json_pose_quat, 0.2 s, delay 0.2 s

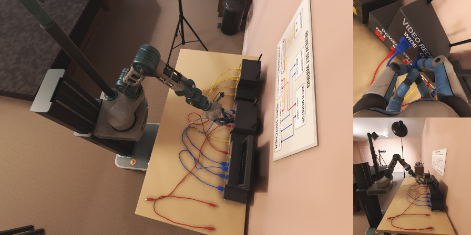R 651 45 103, 71 -17 -69, -10 -99 14, 0, tips 0 -10 158, 31 0 158, 0 9 157, 8 0 141. Base. Camera 506 -336 1064, -13 36 -92, 99 11 -10
{"arm": {"position": [0.651, 0.045, 0.103], "rotation": [0.084, 0.919, -0.017, 0.386], "gripper": 0.000, "thumb": [0.000, -0.010, 0.158], "index": [0.031, 0.000, 0.158], "middle": [0.000, 0.009, 0.157], "ring": [0.008, 0.000, 0.141]}, "base": [0.000, 0.000, 0.000]}

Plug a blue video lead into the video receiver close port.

{"arm": {"position": [0.656, 0.046, 0.105], "rotation": [0.084, 0.915, -0.016, 0.394], "thumb": [0.000, -0.008, 0.156], "middle": [0.000, -0.005, 0.149], "ring": [0.007, 0.000, 0.143]}}
